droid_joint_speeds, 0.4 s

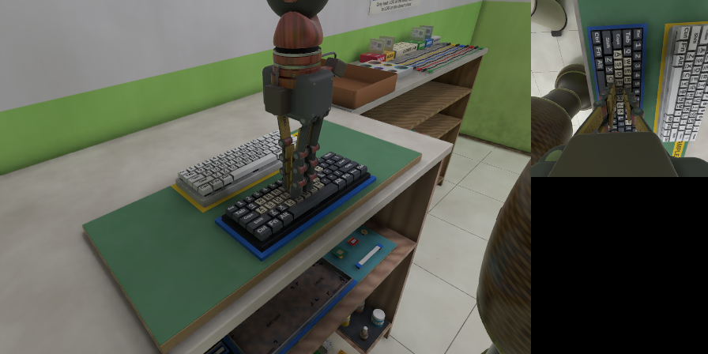R joints -42 15 36 101 0 28 -58, 396 327 71, 0 0 -100, 99 17 -1, 17. Torso joints 257. Camera 45 595 364, 72 -43 -54, -53 -85 -3

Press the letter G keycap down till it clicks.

[-0.02, 0.01, 0.00, -0.01, 0.00, 0.01, 0.02, 1.00, 0.000]
